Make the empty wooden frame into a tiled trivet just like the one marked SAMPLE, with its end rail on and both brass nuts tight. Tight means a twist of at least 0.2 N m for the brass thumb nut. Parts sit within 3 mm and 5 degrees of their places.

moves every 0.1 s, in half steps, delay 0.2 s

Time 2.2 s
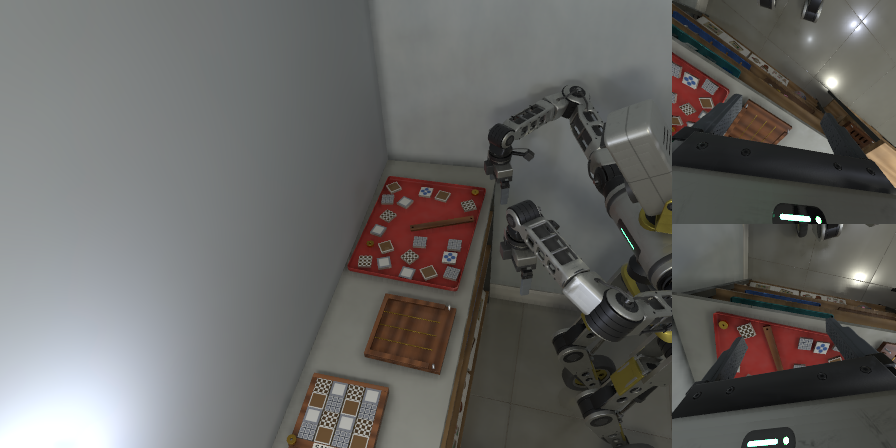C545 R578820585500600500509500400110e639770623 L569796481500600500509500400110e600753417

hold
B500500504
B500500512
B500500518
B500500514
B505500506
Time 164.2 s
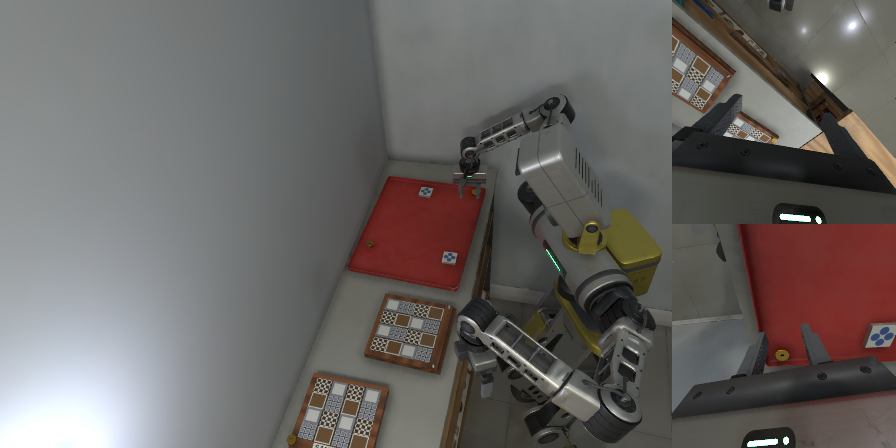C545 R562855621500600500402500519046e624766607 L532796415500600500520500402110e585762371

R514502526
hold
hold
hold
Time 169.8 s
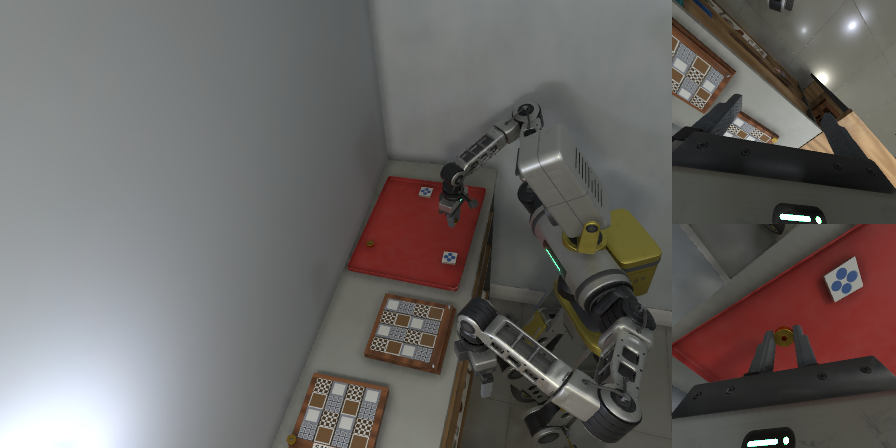C545 R541851582500600500445500417025e604774614 L532796415500600500520500402110e585762371

R472498387500444500500
R476496389500444500500
R478496388498446500500
R480496388498446500500
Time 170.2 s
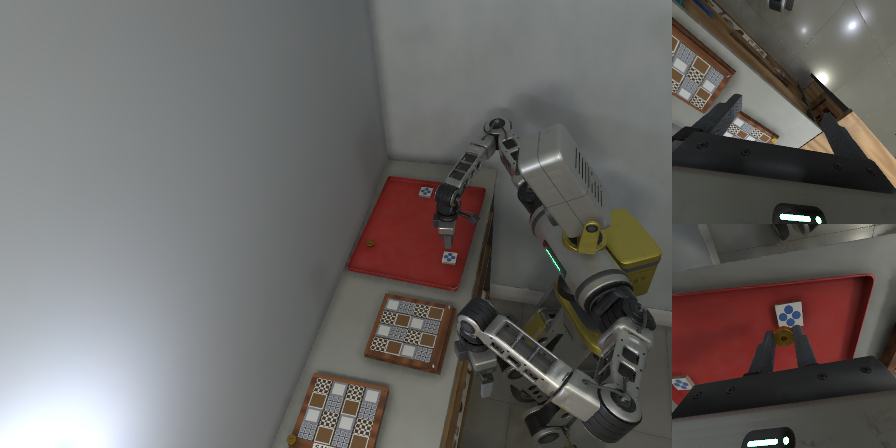C545 R534850559500600500482500402025e582785615 L532796415500600500520500402110e585762371

R484498387500446500500
R486498386500446500500e387542420
R488498386500446500500
R488496388498446500500
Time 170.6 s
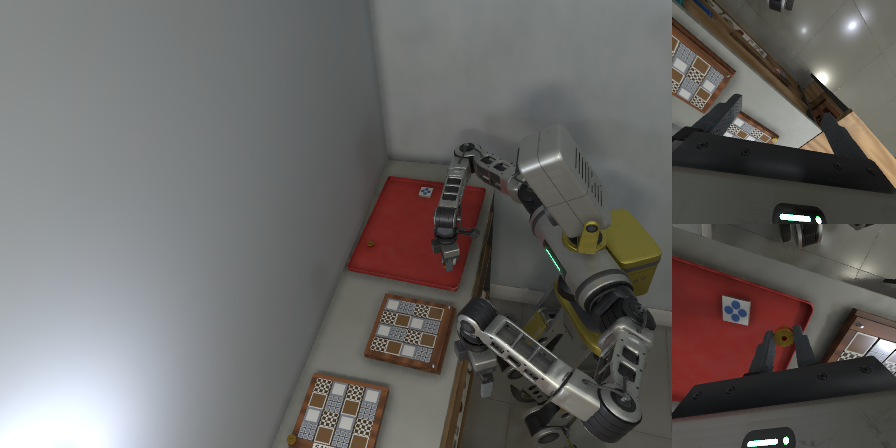C545 R530849535500600500522500403025e557798605 L532796415500600500520500402110e585762371

R491496391498448500500
R492498414500458500500
R494498442500472500500
R498498470498486500500
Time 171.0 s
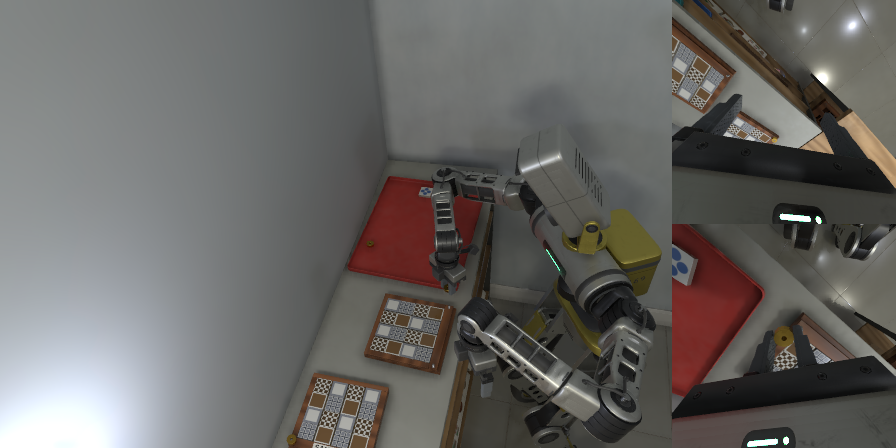C545 R528849511500600500558500418025e537804585 L532796415500600500520500402110e585762371

hold
hold
hold
R498518500
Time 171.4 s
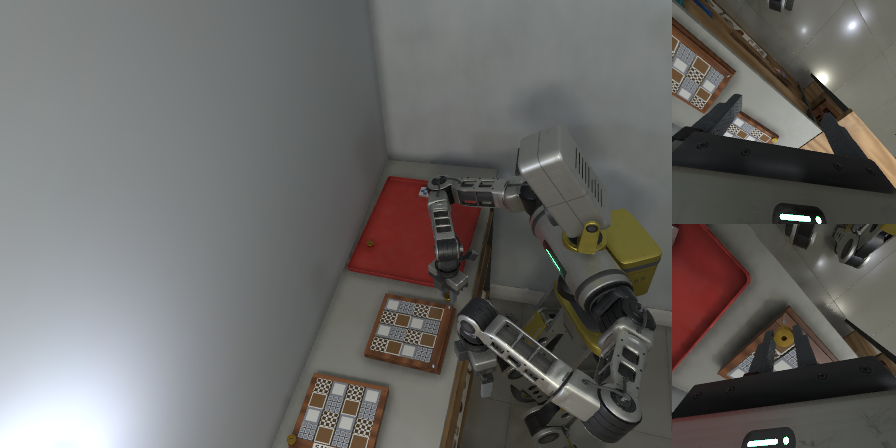C545 R528849506500600500565500424025e533805577 L532796415500600500520500402110e585762371

R498534500
R500538500
R500528500
R500522500
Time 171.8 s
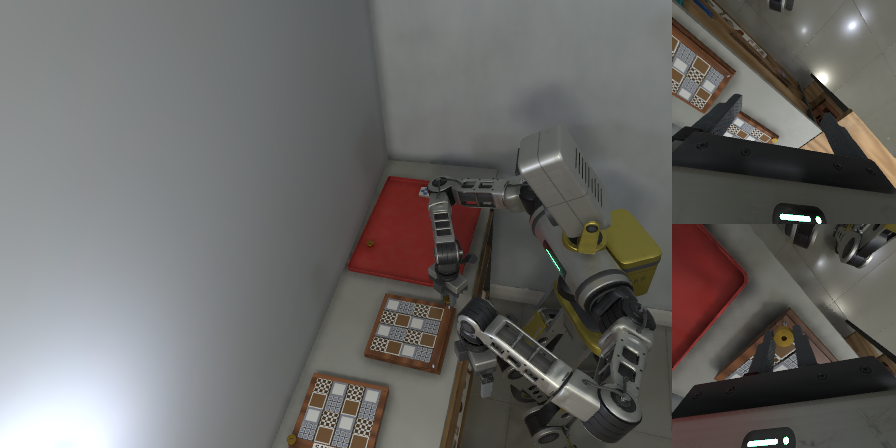C545 R527853506500600500565500424025e533807577 L532796415500600500520500402110e585762371

R500516500
R500516500
R500522500
hold
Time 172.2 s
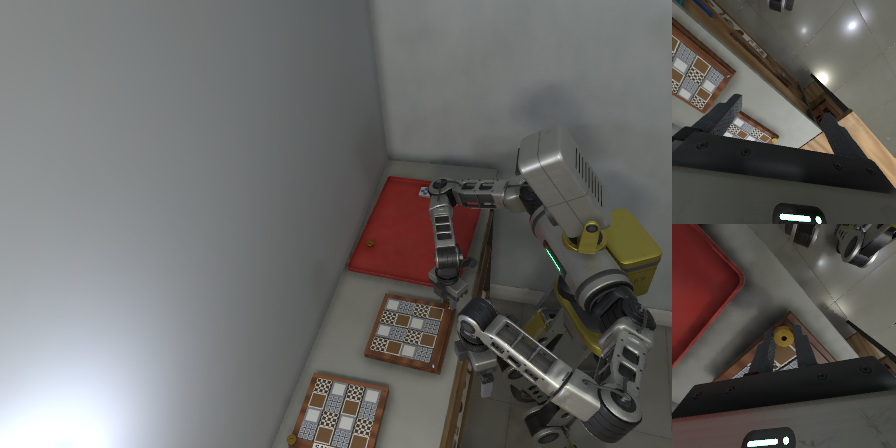C545 R527857506500600500565500424025e534809578 L532796415500600500520500402110e585762371

hold
R502518502
hold
R502514502
R502492502
R502466502
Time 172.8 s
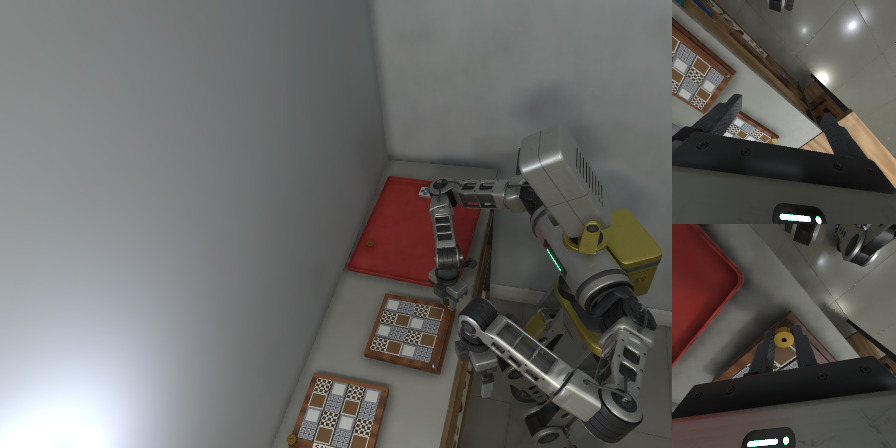C545 R527858506499600499565500424026e534809578 L532796415500600500520500402110e585762371

R500450500
R500454500
R500474500
hold
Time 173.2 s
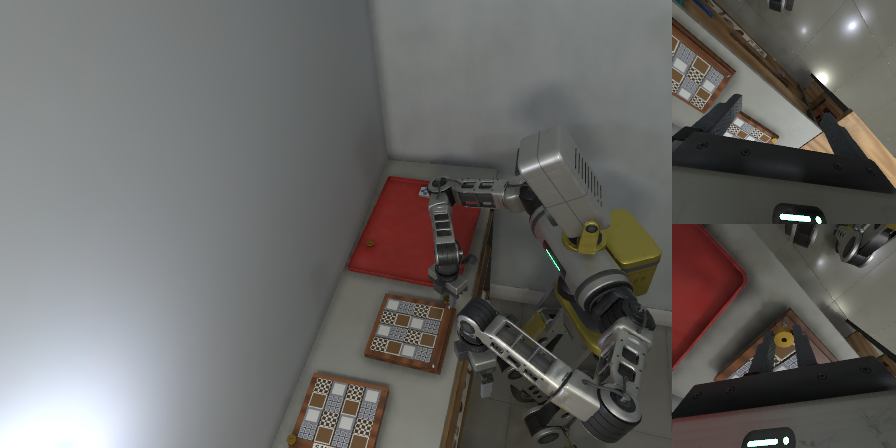C545 R527852506500600500565500424025e533807578 L532796415500600500520500402110e585762371

hold
hold
R500502498
R502506500498500502500
R502510500499500504500
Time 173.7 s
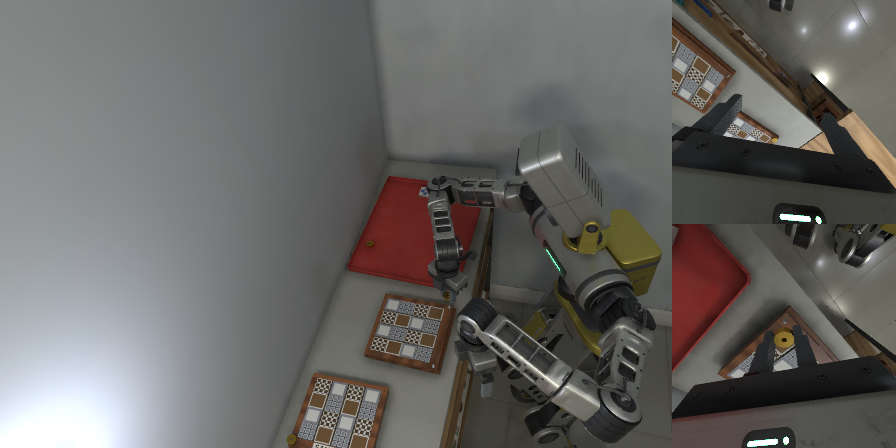C545 R527849506500600500565500424025e533805577 L532796415500600500520500402110e585762371

R502512502499500504500
R500512500498498502500
R500512502497498503500
R500512502497500505500
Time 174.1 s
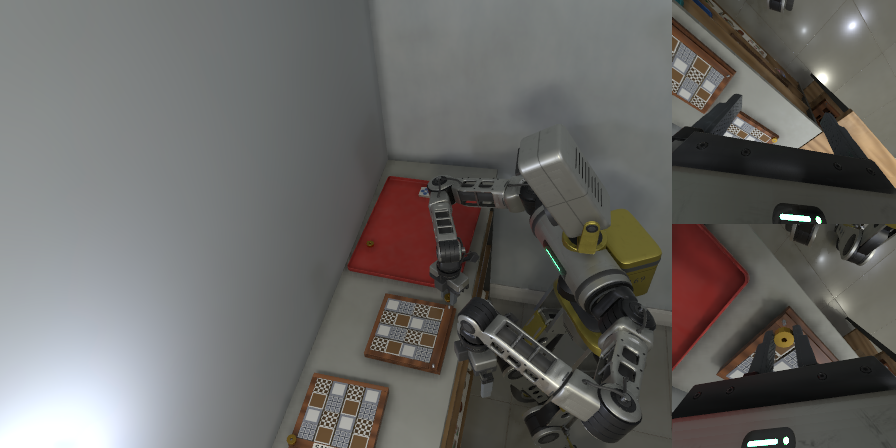C545 R528850506498600499565501424025e533806578 L532796415500600500520500402110e585762371

R502510500
R502510500
R500512500500500502500
R500512500
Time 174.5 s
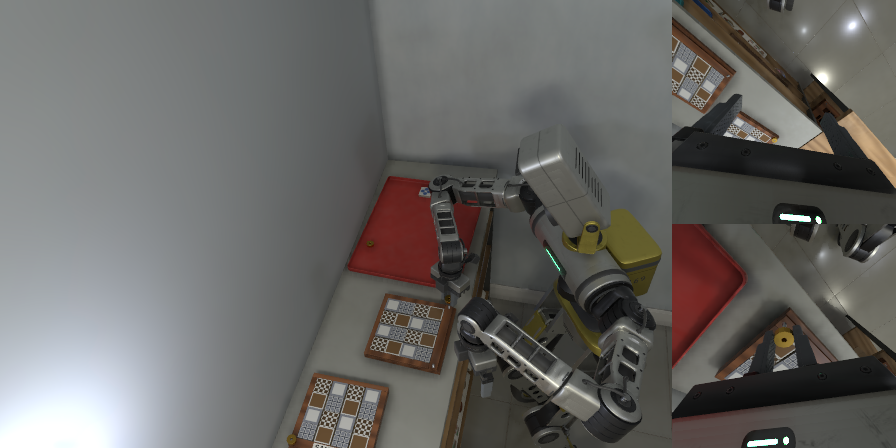C545 R528853506495600497565501424025e534807579 L532796415500600500520500402110e585762371

R500512500
R500512500498500500500
R500512500
R500512500
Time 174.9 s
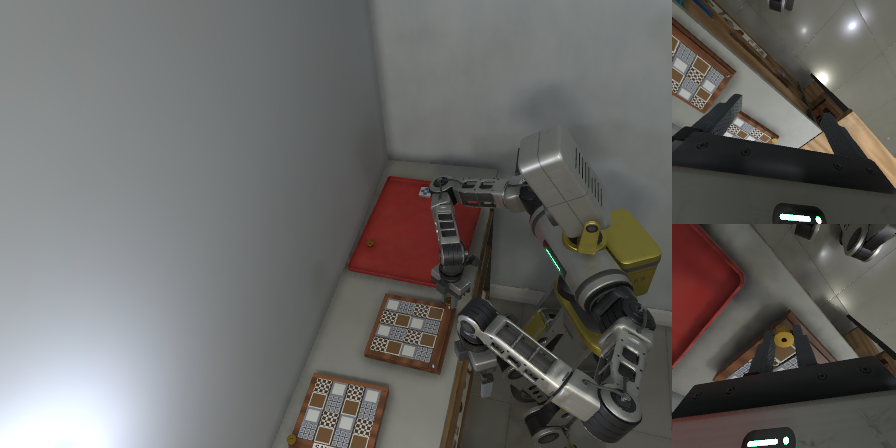C545 R528856506494600497565502424025e535808579 L532796415500600500520500402110e585762371

R500512500
R500512500
R500516500
R500500500
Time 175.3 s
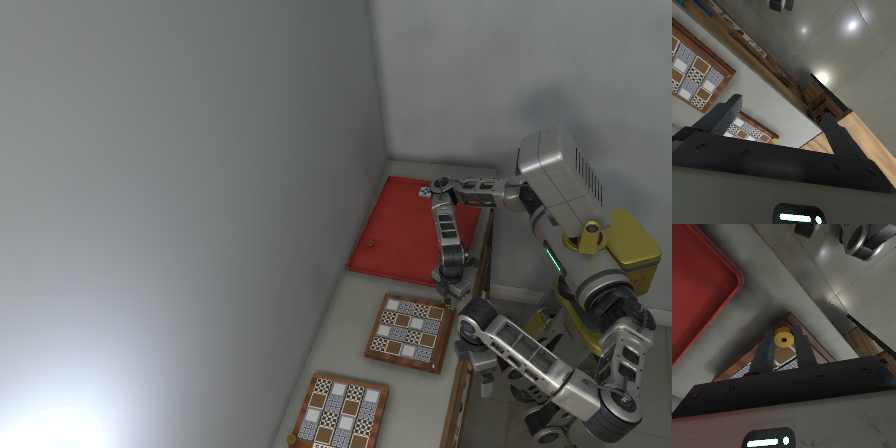C545 R528857506494600497565501424025e535809580 L532796415500600500520500402110e585762371

hold
hold
hold
hold
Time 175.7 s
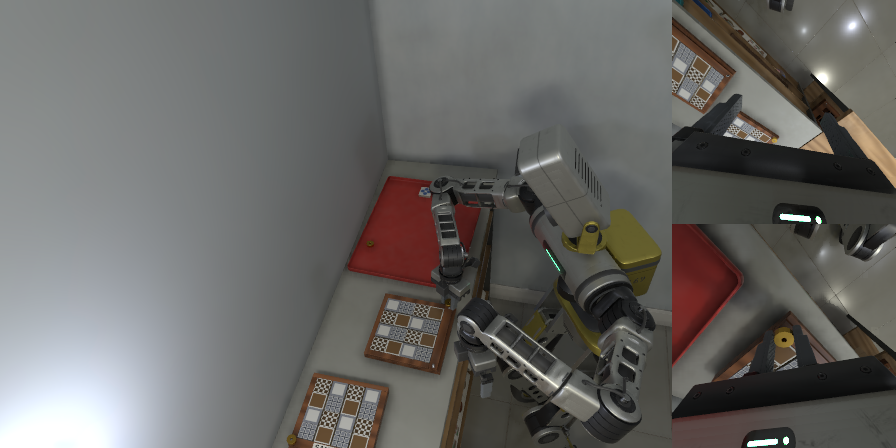C545 R528857506494600497565501424025e535809580 L532796415500600500520500402110e585762371

hold
R502482500
R502462500
R500458500
R500468500
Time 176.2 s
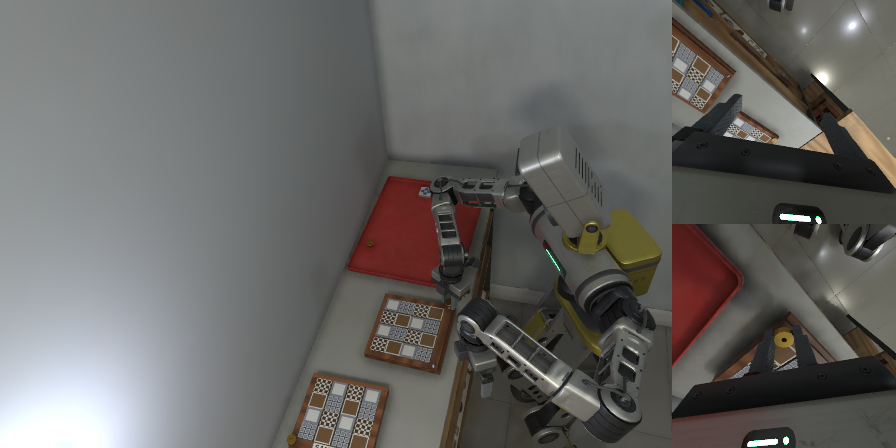C545 R528856506494600497565501424025e535809580 L532796415500600500520500402110e585762371

R500482500
hold
hold
hold
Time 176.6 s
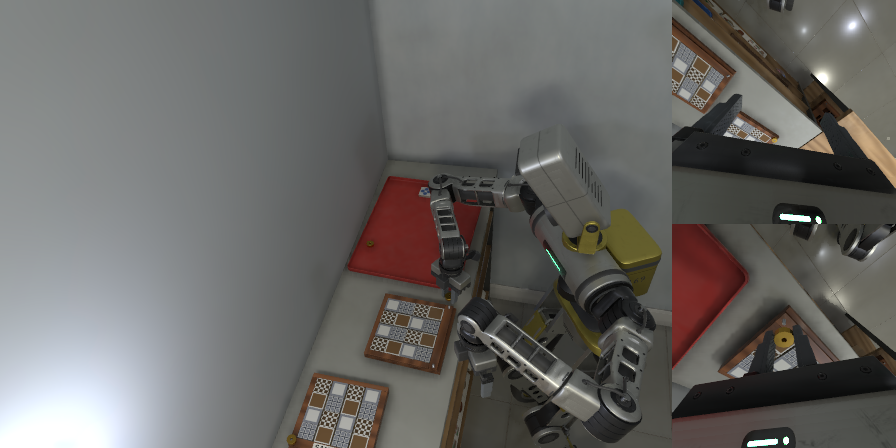C545 R528849506494600497565501424025e534806579 L532796415500600500520500402110e585762371

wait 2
R500504500
R502510500
R502512500
R500512500
R500512500
